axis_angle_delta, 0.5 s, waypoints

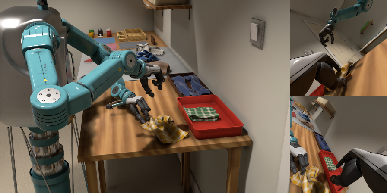R 447 -245 192, 28 19 -94, 77 53 34, 17, tips 15 25 124, 16 69 126, 6 44 74. L 426 -144 29, 30 -68 -67, -27 61 -75, 14, tips 15 -26 124, 15 -67 126, 6 -44 74. Base. Camera 193 -1321 603, 18 91 -37, 98 -21 -3

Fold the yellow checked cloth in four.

right position: 0.0 0.0 0.0; gripper: 1.7; thumb: 0.0 0.0 0.0; index: 0.0 0.0 0.0; middle: 0.0 0.0 0.0
left position: -0.3 -1.3 0.1; rotation: 0.16 -0.34 0.93 0.1; gripper: 1.4; thumb: 0.0 0.0 0.0; index: 0.0 0.0 0.0; middle: 0.0 0.0 0.0
base: -0.1 0.0 0.0
